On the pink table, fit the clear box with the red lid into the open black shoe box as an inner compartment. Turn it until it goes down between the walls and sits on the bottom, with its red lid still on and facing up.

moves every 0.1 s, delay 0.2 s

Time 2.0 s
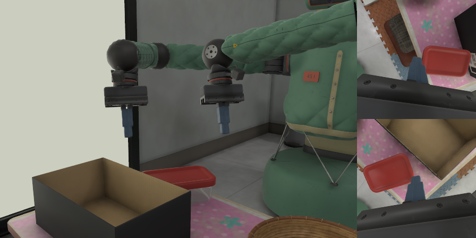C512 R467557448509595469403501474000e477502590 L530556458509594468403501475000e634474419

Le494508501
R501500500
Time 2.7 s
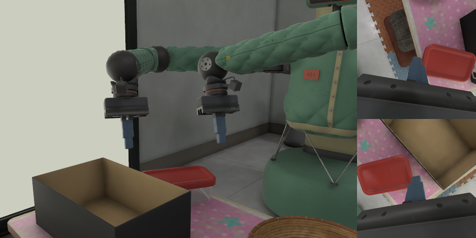C512 R468560446510594468405500469000e478503590 L530560460510594467405500469000e632475420

hold
hold
hold
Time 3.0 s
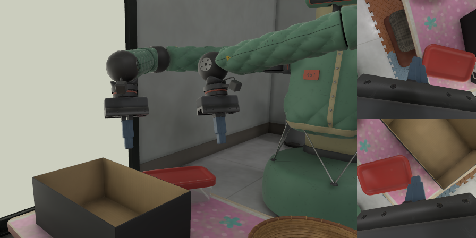C512 R468560447510594468405500469000e477503590 L530560460510594467405500469000e632475420

R502508499 L501509499
R503520499 L500520499
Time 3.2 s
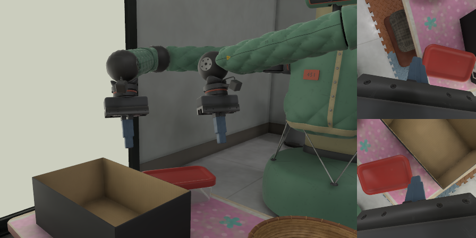C512 R468560447510594468405500469000e477503590 L530560460510594467405500469000e632475420

R503532499 L500532499e492522500
R502538499 L500537499e490525501
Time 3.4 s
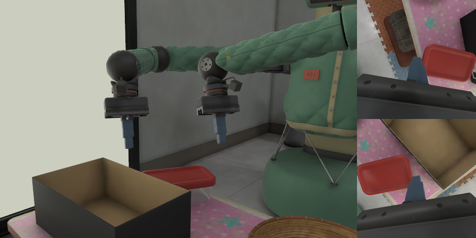C512 R468563446510594468405500469000e478505589 L530563459510594467405500469000e631478420

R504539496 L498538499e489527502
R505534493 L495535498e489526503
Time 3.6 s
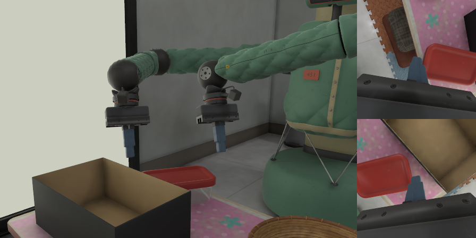C512 R469573446510594468405500469000e478509589 L530573459510594467405500470000e630482420

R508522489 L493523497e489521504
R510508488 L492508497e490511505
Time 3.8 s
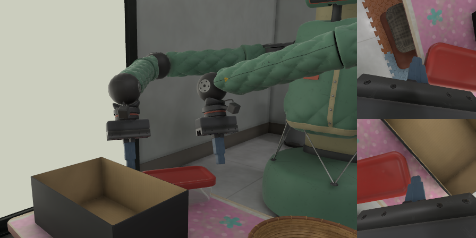C512 R470581444510594468405500469000e478513587 L529581459510594467405500469000e628487420

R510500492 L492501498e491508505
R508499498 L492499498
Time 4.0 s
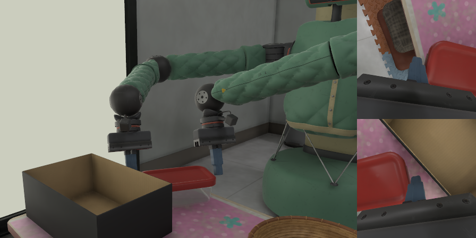C512 R472584442510594468405500469000e479514584 L527584458510594467405500469000e626488421

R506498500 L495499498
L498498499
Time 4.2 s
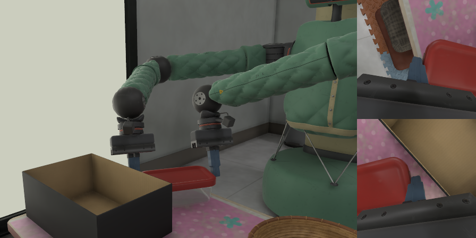C512 R473584441510594468405500469000e479514584 L525584458510594467405500470000e625489422

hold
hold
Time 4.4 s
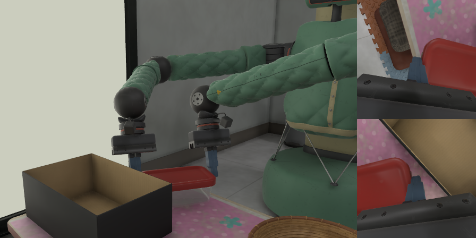C512 R473584441510594468405499470000e479514584 L525584458511594467405500469000e625489422

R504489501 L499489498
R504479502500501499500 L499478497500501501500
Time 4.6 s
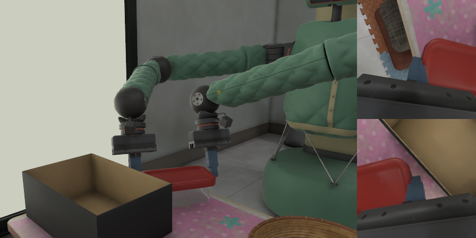C512 R473584441509594467405499470000e479514584 L525584458511594468405500469000e625489422

R502465505500505499500 L499464494500506501500
R501456509500509499500 L499455490500510501500e511480496
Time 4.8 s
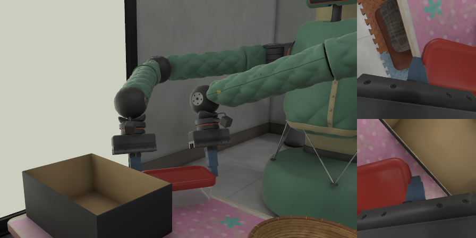C512 R473582441509594467405499470000e479512584 L525582457511594468405501469000e626487422

R498450512500513499500 L498450485500514501500e514474496
R497451512500516499500 L495450481500516501500
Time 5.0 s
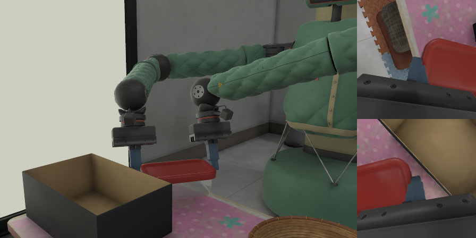C512 R472574442508594467403499475000e478508587 L525575456510594467403501475000e629482421

R494456509500516499500e499481507 L491455478500517501500e507493497
R490459507500517499500 L485458474500518502500e510488497
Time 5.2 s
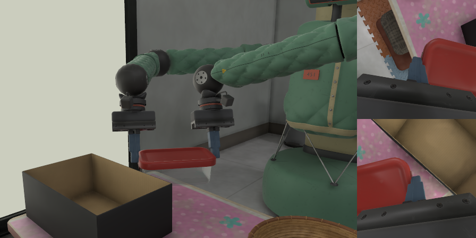C512 R471564445504594466401499486000e477504590 L525564453506594466401501485000e633476419

R486466503500517499500 L479465471500518502500e504490500
R482473500500517499500 L473471468500518501500e500497501
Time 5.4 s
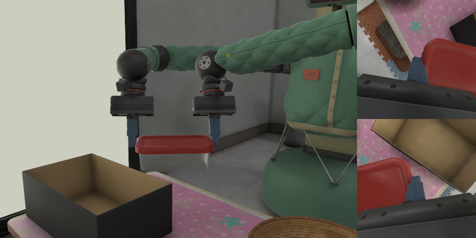C512 R468555447500594466400499498000e477498592 L523556448502594466400501498000e636473418

R479482497500517499500 L468483466500518501500e491507503
R477489495500517500500 L463489464500518502500e487512504
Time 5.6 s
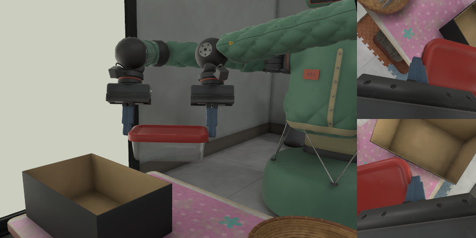C512 R464549447496594466401499511000e477495592 L518549441497594466401501511000e636471419

R476494493499517500500 L461494464500518502500e484516505
R478496492499517500500 L461496465500517501500e480520507
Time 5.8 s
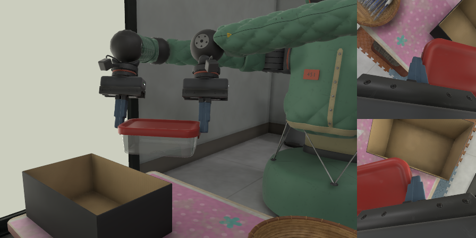C512 R458546447491594467403500524000e478494590 L511546434493594467403501524000e635472419

R478497492500516500500 L460497466500517501500e476520510
R479497491500515500500 L460497468500516502500e474520512
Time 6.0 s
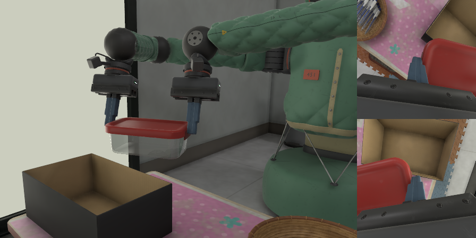C512 R452546446487594468407500537000e478493588 L503546426489594468407501536000e632475420

R479497489499514500500 L460497469500515502500e471521515
R478497487499513500500 L459497469500514502500
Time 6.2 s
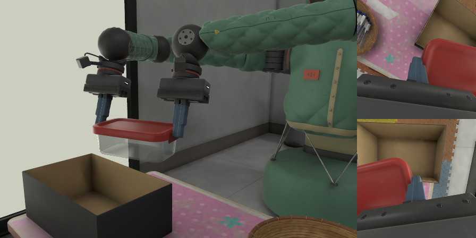C512 R447546444483594471412499548000e479492584 L495546418485594470412501547000e627477422

R477500485500512500500 L459500471500513501500
R479503485500510500500 L463502475499511501500
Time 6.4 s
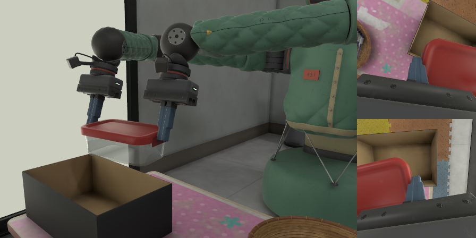C512 R442546442480594472418499557000e480492580 L486546411482594472417501556000e621481426

R483505487499507500500 L471506482499507502500
R489507490 L481507490500504502500
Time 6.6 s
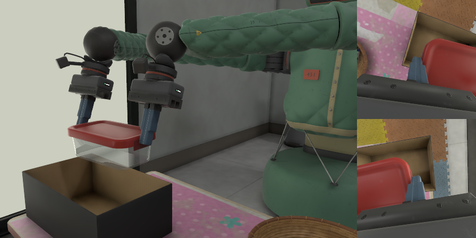C512 R436547439478594474423499564000e482493575 L478547404480594474422501563000e614486431

R496503494 L491504497
hold
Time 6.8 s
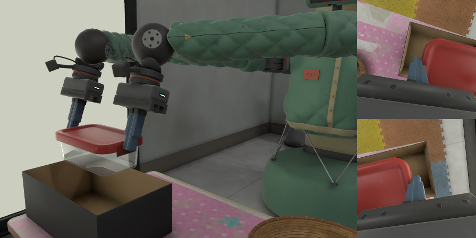C512 R432549437477594475426499567000e483494572 L472549400478594475425501567000e610489434

hold
hold
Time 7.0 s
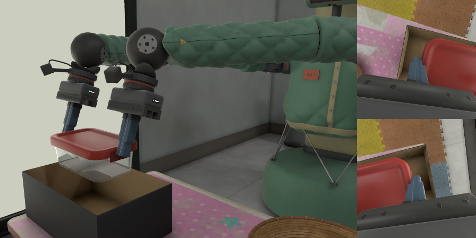C512 R431550436477594475426499567000e483495571 L472550400478594475426500567000e609489434

hold
R503508498 L499508503500500501500e490510507
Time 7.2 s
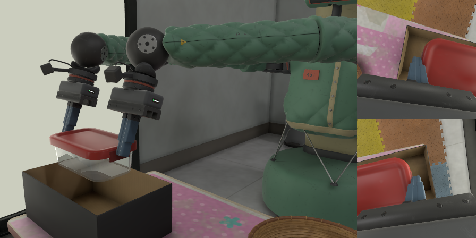C512 R431550436476594475426499567000e483495571 L472550400478594475426500567000e609489434

R503520498 L499520503
R503535498e503520491 L499534503
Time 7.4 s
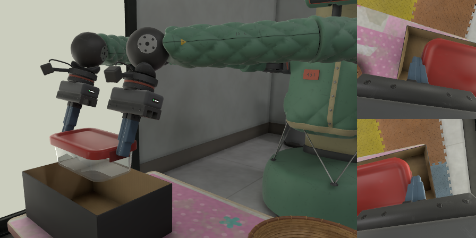C512 R431550436476594475426499567000e483495571 L472550400478594475426500567000e609490434

R503543498 L500543503
R503545498 L500546503500500501500
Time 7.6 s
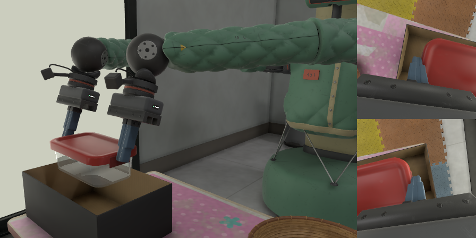C512 R431556436476594475426499567000e483499571 L471556400478594474425500567000e609493434

R504545499 L500545503
R503535499e505523489 L499535503e488528510
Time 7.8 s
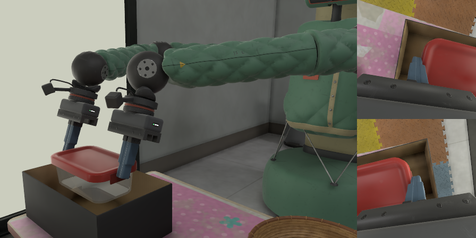C512 R431566436477594475426499567000e483503570 L472566400478594474425500566000e608499434

R503524498 L499524503
R504515498 L500514503
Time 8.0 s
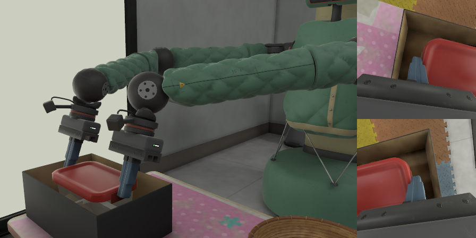C512 R431576436477594475426499567000e483507570 L472577400478594474425500566000e608504435

R504511498 L500511503
R503504498 L499504503
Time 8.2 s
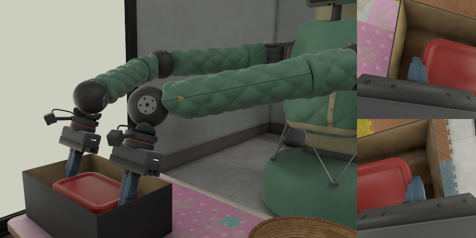C512 R431581436476594475426499567000e483509569 L472581400478594474425501566000e607506435

hold
hold
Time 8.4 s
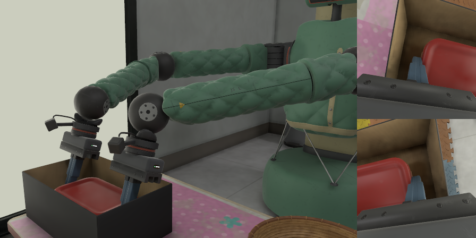C512 R431583436476594475426499567000e483510569 L472583400478594474425501566000e607506435

R500497501 L501497500
R497494504 L504493498
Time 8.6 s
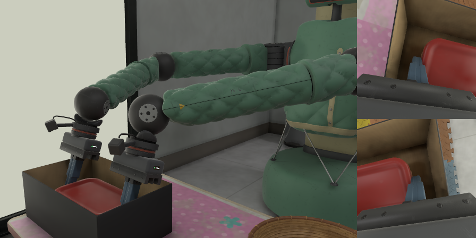C512 R431583436476594475426499567000e483510569 L472583400478594474425501566000e607507435

R497483504 L505483497
R499472502 L503472498
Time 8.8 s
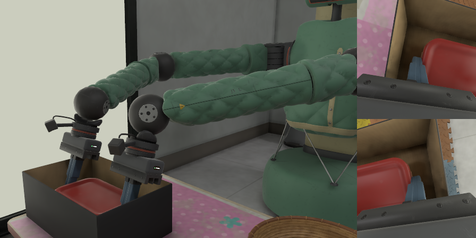C512 R431583437477594475426500567000e483510570 L472583399477594474425500567000e608506435

R500464501e501489495 L501464500e495489503
R500463500e502488494 L501463501e494488505
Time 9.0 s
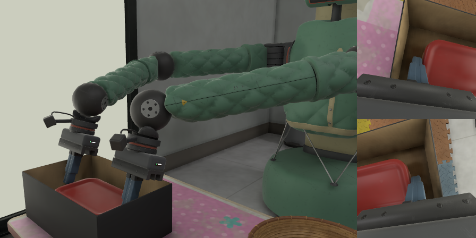C512 R430577437477594474426500567000e483508571 L473577399477594474425500567000e609503433

R501469500e502492493 L501469500e495494505
R501480500 L501480500e493499506
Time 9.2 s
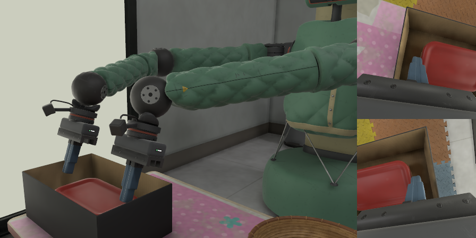C512 R430570437477594474426500567000e482504571 L473569399477594474425500567000e610499433

R501490500 L501491500
hold
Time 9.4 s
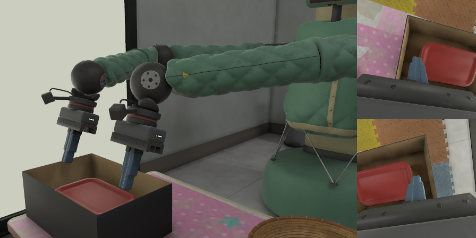C512 R430565437477594474425500567000e482502571 L473565399477594474425500567000e610496433

L502498501
hold
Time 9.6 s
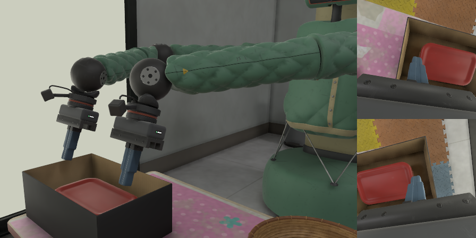C512 R430565437477594474425500567000e482501571 L473565399477594474425500567000e610496433

R501496501500500500540 L501496500500500500540
R501487502500500500540 L502487500500500500540
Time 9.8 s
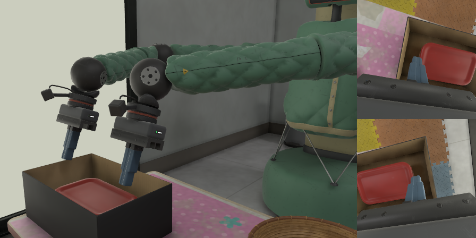C512 R430565437477594474425500567000e482501571 L473565399477594474425500567000e610496433

R501475504500500500540 L505476501500500500540
R504465510500500500540 L513466502500500500540
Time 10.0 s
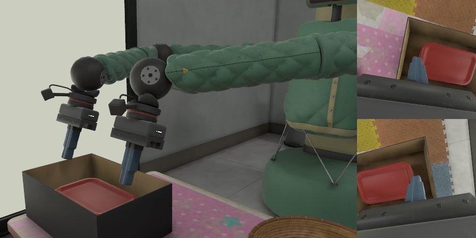C512 R430563437477594475425500567000e482501572 L473563399477594474425500567004e610495433

R507462517500500500540e496488512 L522462503500500500540
R509466522500500500535e495488518 L527465505500500500531
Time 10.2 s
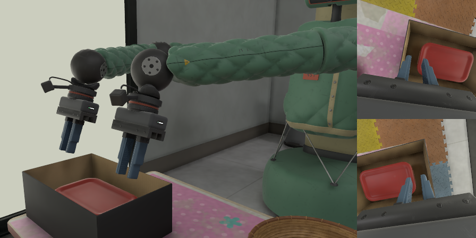C512 R431556439477594475425500567040e482498574 L475556399477594474425500567044e613491430

R510472523e495492518 L528472506
R508482519e497497515 L523483505
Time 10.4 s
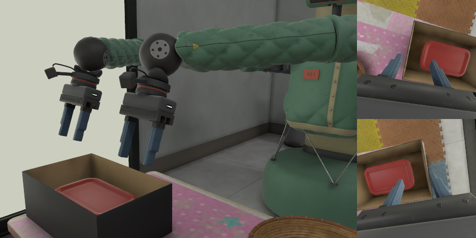C512 R432548444477594474426500567075e480493580 L481548400477594474425500567075e620486426

R506488512 L515487503e509496495
R504494506 L508494502
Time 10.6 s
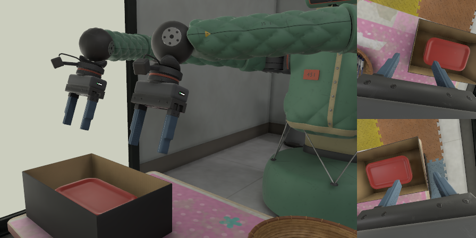C512 R434545448477594474426500567075e479491585 L486544401477594474425500566075e625483423

hold
hold
